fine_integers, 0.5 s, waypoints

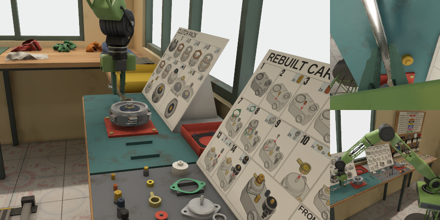R 917 230 852, 0 0 -100, 87 -50 0, 16. Base. Camera 185 -480 1154, 77 54 -33, 58 -81 4
91685,22986,85189,-27211,-15675,-26,1648,0,0,0

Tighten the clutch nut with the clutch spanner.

87058,19693,88974,-23315,-21039,2,0,-4,10,0
